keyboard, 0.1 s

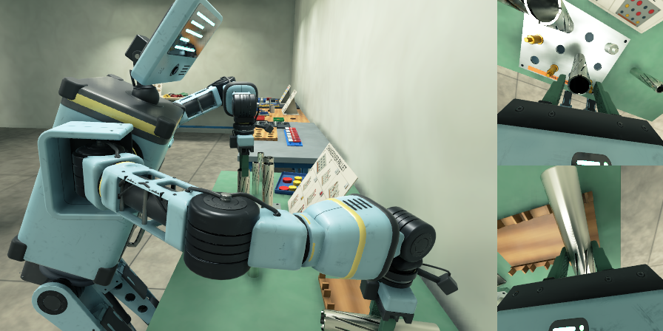R 250 466 480, -5 100 5, -9 4 -100, 41. L -11 318 985, 1 100 1, 14 1 -99, 53. Base. Camera 542, 0 29 96, 100 -2 0

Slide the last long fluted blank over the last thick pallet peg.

R> a6 r8 w10 i2 e2 j3 x39 L> d1 r23 s1
